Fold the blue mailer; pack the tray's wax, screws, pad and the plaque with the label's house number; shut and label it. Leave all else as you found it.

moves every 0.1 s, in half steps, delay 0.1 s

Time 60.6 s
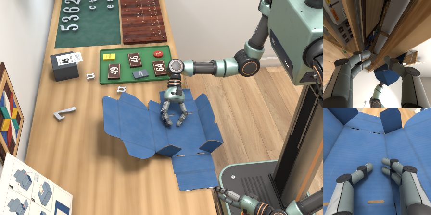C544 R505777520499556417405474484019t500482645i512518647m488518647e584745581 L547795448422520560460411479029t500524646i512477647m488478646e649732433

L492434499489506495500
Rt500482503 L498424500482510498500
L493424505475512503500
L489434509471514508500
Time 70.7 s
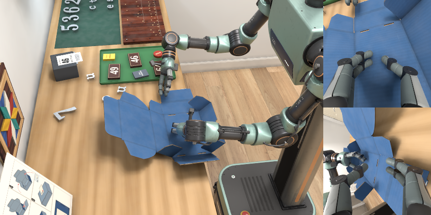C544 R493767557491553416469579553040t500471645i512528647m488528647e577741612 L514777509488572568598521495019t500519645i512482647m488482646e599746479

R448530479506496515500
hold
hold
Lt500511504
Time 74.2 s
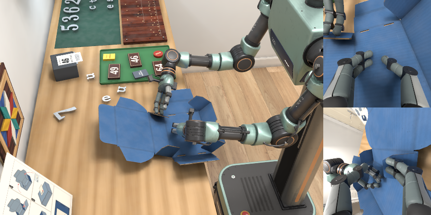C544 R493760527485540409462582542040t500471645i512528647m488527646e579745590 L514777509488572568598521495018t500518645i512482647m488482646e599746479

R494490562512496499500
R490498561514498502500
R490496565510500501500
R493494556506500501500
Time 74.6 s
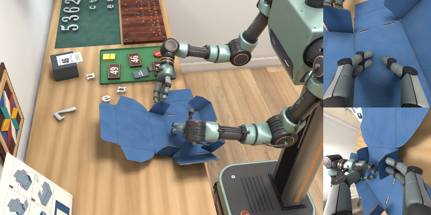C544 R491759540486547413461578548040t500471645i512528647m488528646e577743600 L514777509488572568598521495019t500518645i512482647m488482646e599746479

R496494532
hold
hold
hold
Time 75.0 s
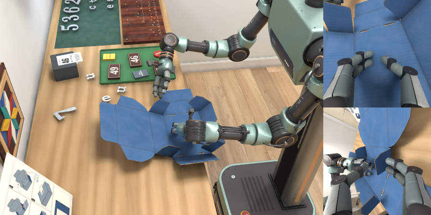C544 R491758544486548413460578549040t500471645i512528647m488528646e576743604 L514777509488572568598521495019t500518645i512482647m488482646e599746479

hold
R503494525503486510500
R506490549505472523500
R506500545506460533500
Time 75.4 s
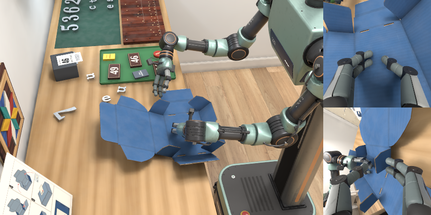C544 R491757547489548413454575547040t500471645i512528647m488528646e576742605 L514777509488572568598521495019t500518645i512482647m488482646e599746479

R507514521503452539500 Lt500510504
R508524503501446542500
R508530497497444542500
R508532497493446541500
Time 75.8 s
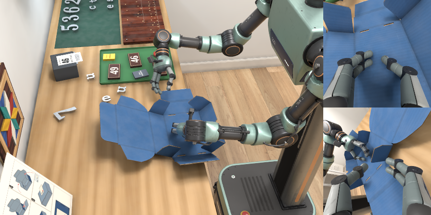C544 R494761552508548413419554522040t500471645i512528647m488528646e568738607 L514777509488572568598521495018t500518645i512482647m488482646e599746479

R508534499489448543500
R508534499487450543500
R508532497483450542500
R508532497478450544500
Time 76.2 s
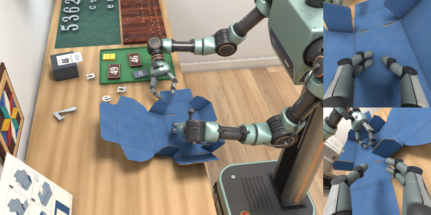C544 R496767552524545414406531490040t500471645i512528647m488528646e562735604 L514777509488572568598521495018t500518645i512482647m488482646e599746479

R508530499477454539500
R506520499485470526500
R502508498495488511500
Lt500510503
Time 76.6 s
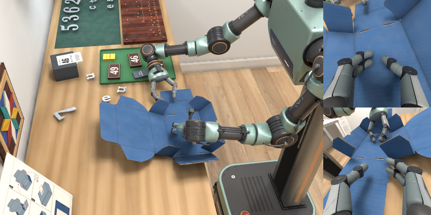C544 R498772552537540416407507463040t500471645i512528647m488528646e553730600 L514777509488572568598521495019t500518645i512482647m488482646e599746479

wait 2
L503522494
R498500498 L501522494 B499498501
R497500496500502500500 L501522492 B499496502
L499522490t500510503 B498495504
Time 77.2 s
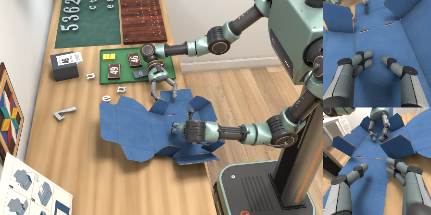C544 R498772552537541416408506462040t500471645i512528647m488528646e553730600 L514777509488572568598521495019t500518645i512482647m488482646e599746479

R499500496 L499522490 B498494504
R499500492500502498500 L498522488498502500500 B498493505
R499500490 L498522486 B498491506
R497500492500504500500 L496522485496504501500 B497490507
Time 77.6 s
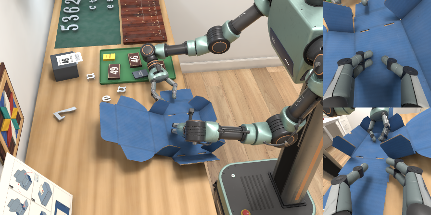C544 R498772552537541416408507463040t500471645i512528647m488528646e553730601 L514777509488572569598521496019t500518645i512482647m488482646e599745480

R495500489 L496522483 B496489507
R497500490500504500500 L496522483496502501500t500509503 B496488508
R498500488500504500500 L495522481498502500500 B496487509
R498500488500504500500 L495522481498504500500 B496486510
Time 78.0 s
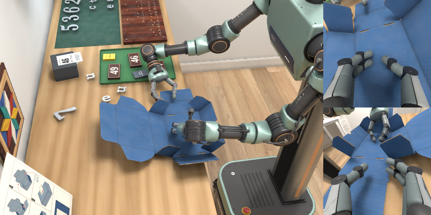C544 R498772552537541416407507463040t500471645i512528647m488528646e554731604 L514777509487572568598521495019t500518645i512482647m488482646e599745482

R496500487500504500500 L493522481496504501500 B496485510
R496500487500504500500 L494522479496504501500t500509504 B495484510
R497500485500504500500 L492522478496504501500 B495484510
R497500485500504500500 L492522478496504501500 B495484511
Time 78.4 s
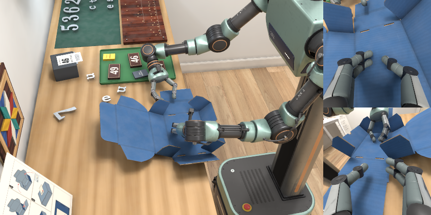C544 R498772552537541416407507463040t500471645i512528647m488528646e553732607 L514777509488572569598521495019t500519645i512482647m488482646e598744485

R496500487500506500500 L492522480498504502500 B495484511
R495500485 L490522478498504500500t500509503 B495483512
R495500485500504500500 L492522478 B495482511
R495500485500504500500 L492522480496502501500 B495483511
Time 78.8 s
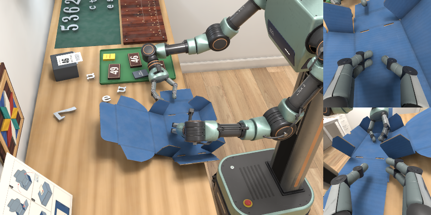C544 R498772552537540416408506463040t500471645i512528647m488528646e553732611 L514777509488572569598521495019t500518645i512482647m488482646e597742487

R497500485500506500500 L492522480498504502500 B495483511
R497500487500506500500 L492522482498504501500t500508503 B495484511
R496500484 L493522480498504501500 B495484511
R495500486500504500500 L492522482 B495484511
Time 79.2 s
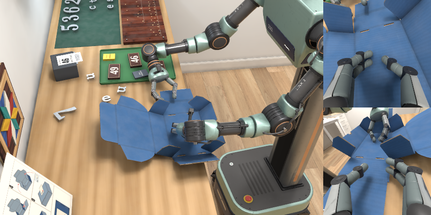C544 R498772552536540416407506463040t500471645i512528647m488528646e553733614 L514777509488572568598521495019t500519645i512482647m488482646e597741490

R495500486500504500500 L492522481498504501500 B496484510
R497502487501504498500 L493522481 B496485509
R497500489501504498500 L494522484498502501500 B496487509
R497500489500504500500 L494522486498502501500 B496488509
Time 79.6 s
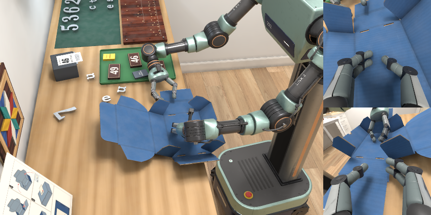C544 R498772552537540416407507463040t500471645i512528647m488528646e552733617 L514777509488572568598521494019t500519645i512482647m488482646e596738492

R497500489 L496522486498502501500 B496489508
R497500489502504501500 L496522486498502501500 B497489507
R497500491 L498522487 B497491506
R498500493500502500500 L497522489t500508503 B498492505
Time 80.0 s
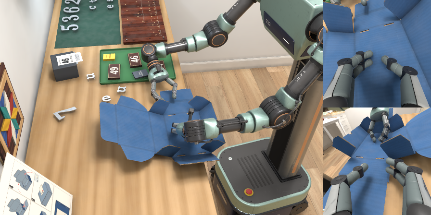C544 R498772552536541416407507463040t500471645i512528647m488528646e552734619 L514777509488572568598521495019t500518645i512482647m488482646e596737495

R497502495 L499522491497500501500 B498494504
R500500494500502500500 L499522491 B499495503
R497500495 L500522494497500501500 B499496503
hold
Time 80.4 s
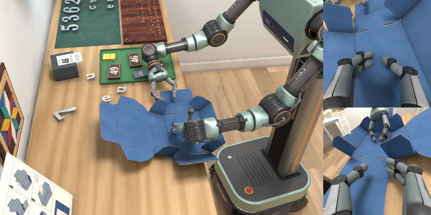C544 R498772552536541416407507463040t500471645i512528647m488528646e552734621 L514777509488572568598521495019t500519645i512482647m488482646e595736496

L501522496 B499499501
hold
hold
hold
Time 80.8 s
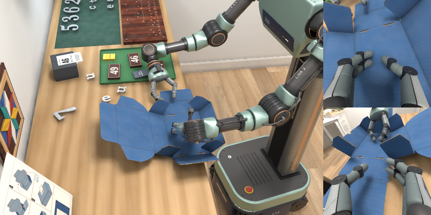C544 R498772552536541416407507463040t500471645i512528647m488528646e552734621 L514777509488572568598521495019t500518645i512482647m488482646e595735497

hold
Rt500496501i500504501m500504501 L499500497500500500500t500508502
Rt500477502i500523502m500523502
Rt500452496i500543498m500543498 L500502500t500507502
Rt500438484i500565485m500565485
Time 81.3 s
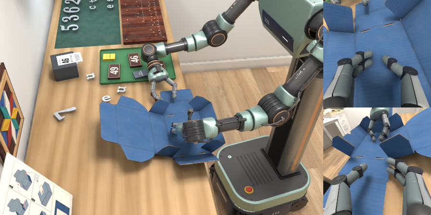C544 R497772552536541416407507463050t500465647i512533648m488533648e552734621 L513777509489572568598521495022t500521646i512482647m488482646e595735497

Rt500448480i500555481m500555481 Lt500503501
Rt500469482i500536482m500536482 Lt500503501
Ri500515489m500515489 Lt500503501
Lt500502501
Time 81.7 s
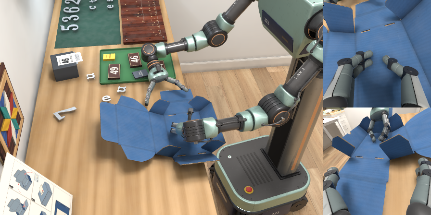C544 R497772552536541416407507463126t500404631i512599632m488599632e552735621 L513777509488572568598521494021t500521646i512482647m488482646e595736497

Rt500495495
Rt500498497
R500508487t500499499 L503508499t500501501
R498522468 L503516499
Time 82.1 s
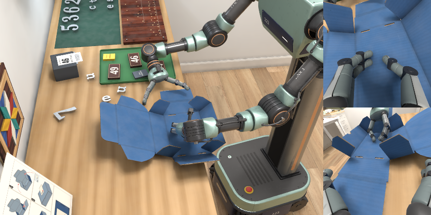C544 R497772552536541416407507463126t500399626i512602629m488601629e552735621 L513777509488572568598521494021t500520646i512482647m488482646e595736497

R496526448 L503520499
R497522438 Lt500502501
R508512444 L501520498
R528506467501500504500
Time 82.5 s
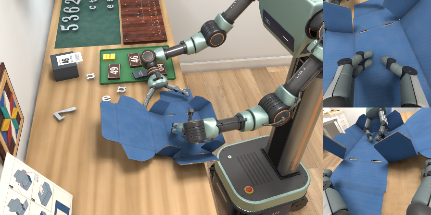C544 R497776543537540416407507463126t500398626i512602629m488601629e549731614 L514777509489572569598521494018t500518645i512482647m488482646e595735496

R544500487499500510500 Lt500504502
R551502498497500516500 Lm500499501
R550502502497500522500
R547506503497500528500 Lt500505502
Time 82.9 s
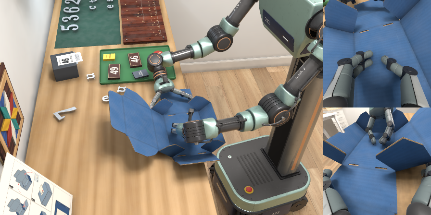C544 R505777539534542416407500463126t500398626i512603628m488601629e559737614 L514777509489572569598521494018t500518645i512482647m488482646e595735496

R540508499496506526500
R526508485495520515500
R515506473494530504500i500499501 Lm500498501
R510506470494534498500
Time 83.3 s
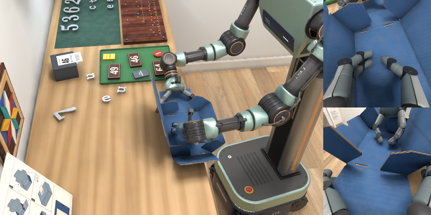C544 R512778539521544413406484469126t500398626i512603628m488601629e574744616 L514777509489572569598521494018t500518645i512482647m488483646e594735496

R506502477495526496500t500508508m500490506
R502498486498514493500t500512510m500487508
R499494496499504491500t500512510m500487508 Lt500505503m500497501
R496494499499500489500t500500499m500489508
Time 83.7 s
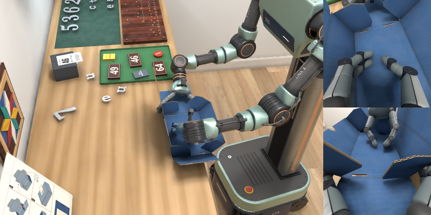C544 R514778535506541409402485487126t500402630i512604627m488594634e584747614 L514777509488572569598521494018t500518645i512482647m488483646e594735496

R497492497501500490500t500504502i500495504m500499500
R497490497501502490500t500510505i500491507m500494503 Lt500506503
R499490497499500489500t500520511i500487510m500489505
R499490497499500489500t500519510i500487509m500486507 L500520500
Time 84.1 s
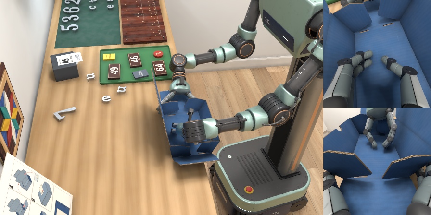C544 R513777535508541409401492488126t500409634i512600630m488591636e583746615 L514777509489572569598521494019t500518645i512482647m488481647e594735496

R499490496502500488500t500515508i500489508m500485507 Lm500501500
R497490495502500488500t500511506i500490506m500484507 Lt500506502m500501499
R497490495501500490500t500511505m500482507
Rt500511505m500481508
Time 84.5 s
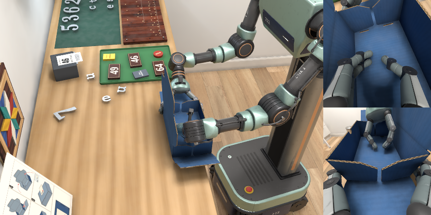C544 R514775535510541409401497488126t500419640i512592636m488587638e582746615 L514777509489572569598521494019t500518645i512482647m488481647e594735496

Rt500515507i500491504m500477510
Ri500492503m500477510
Rm500476510
Ri500494502m500475510
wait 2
Rt500507503i500498501m500487506 L501488498
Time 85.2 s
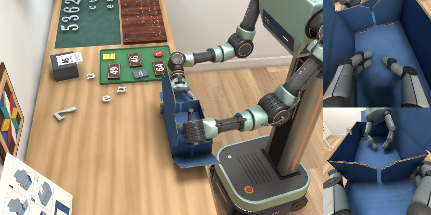C544 R513775535510541410401499488126t500418641i512588636m488586639e582746615 L514777509489572569598521494020t500519645i512482647m488482646e594735496

Rt500500499i500500501m500500499 L504456495t500511503i500495500m500496501
Rt500501500m500499500 L518418477t500511502m500495500
Rt500496499i500502499m500501500 L538396454t500502499m500496500
Rt500500501i500499500m500497502 L562396434t500497498
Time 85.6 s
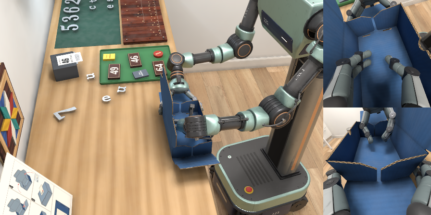C544 R513775534511541409401500488126t500416639i512590636m488587638e582746614 L515767506488572568598521495033t500528648i512479647m488478647e596736495

Rt500505503i500496502m500494504 L572412423
L569430407
Rt500506503m500495503 L556448400503496497500
Rt500503502i500497502m500496502 L543468407506476487500
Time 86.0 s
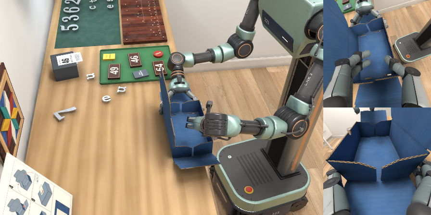C544 R513774534511541410401500488126t500415639i512590636m488587639e582746614 L530749486487572568598521496030t500525646i512477647m488477646e607732475

Ri500498501m500497501 L530482421510456476500
Rt500502501i500499501m500498501 L525490430514444469500
Rt500502501m500499501 L523490430517440468500
Rt500501501m500499501 L522492427521440469500
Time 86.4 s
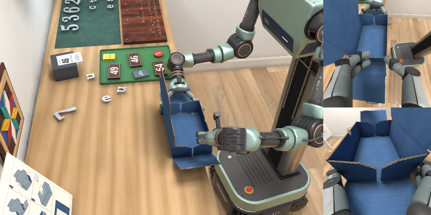C544 R513774534511541410401500488126t500415639i512591636m488587638e582746614 L535747472478570568596504527030t500525646i512477647m488477646e616728465

Ri500499501 L521490429523442470500
L523492430525442468500
Rt500501500i500499500m500499500 L523490430525444468500
Ri500499500 L523492430529446470500
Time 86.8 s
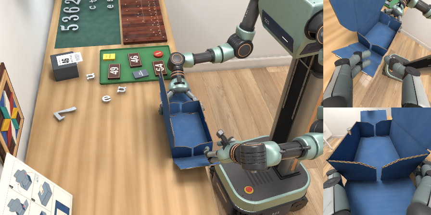C544 R513775534511541410401500488126t500413639i512591635m488588638e582746614 L539745455464564568572473564030t500525646i512477647m488477646e630719453

L522496433531446470500
L525518456533448469500
Rt500505503i500496502m500497502 L530542478535448469500
Rt500508505i500494504m500495503 L533560496537450470500
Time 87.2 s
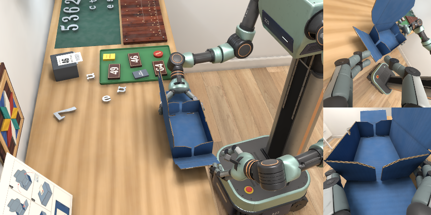C544 R513775534511541410401500488126t500413638i512592635m488588638e581746614 L543747445453558567541447575030t500525646i512477647m488477646e636715450

Rt500509505i500494504m500494503 L535566501541452471500
Rt500507504m500495503 L535566501543454472500
Rt500504502i500497502m500496502 L534568500544456470500
Rt500502501i500498501m500497502 L522562505545458473500
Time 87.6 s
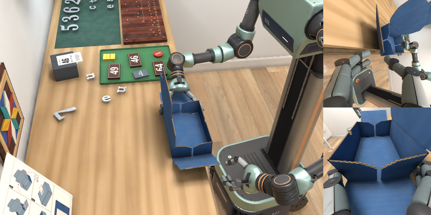C544 R513774534511541410401500488126t500416640i512590636m488587638e581746614 L550760445442550565503422562030t500525646i512477647m488477646e647716451

Rt500501500i500499500m500498501 L509558511547458471500
Rt500500499i500500499m500499501 L480544521549462472500
L459532529549466474500
Rt500501501i500500501 L465514522530478485500
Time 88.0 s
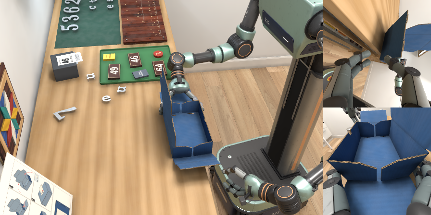C544 R513775534511541410401500488126t500415639i512590635m488588638e581746614 L549771447433540563472408528030t500525646i512477647m488477646e649722457

Rt500504503i500497503m500496502 L486504512
Rt500508505i500494504m500494503
Rt500508504m500495503
Rt500505502i500496502m500497501
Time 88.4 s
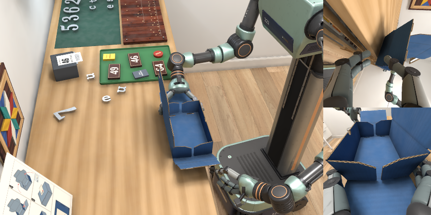C544 R513775534511541410401500488126t500416640i512591636m488587638e581746614 L545773449430537561466408518030t500525646i512477647m488477646e646726460

Rt500502501i500498501
R501498504t500499500i500499500m500498501
R502498507
hold
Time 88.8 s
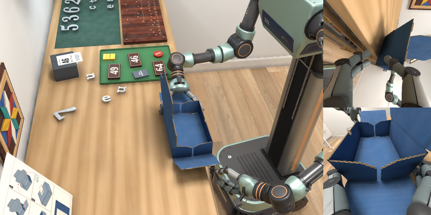C544 R513775535511541410401500488126t500415639i512590636m488587638e582746615 L545773449430537561466408518030t500525646i512477647m488477646e646726460

Ri500500501m500499501
hold
Rt500501500
Ri500499501m500499500
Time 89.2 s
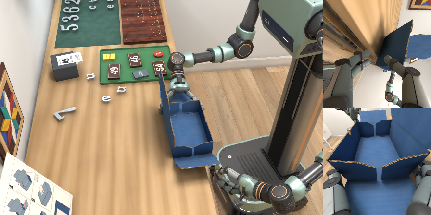C544 R513775535511541410401500488126t500414639i512592635m488588638e582746615 L545773449430537561466408518030t500525646i512477647m488477646e646726460

hold
Ri500497501
Rt500505503i500495503m500496502
Rt500509505i500492504m500494504
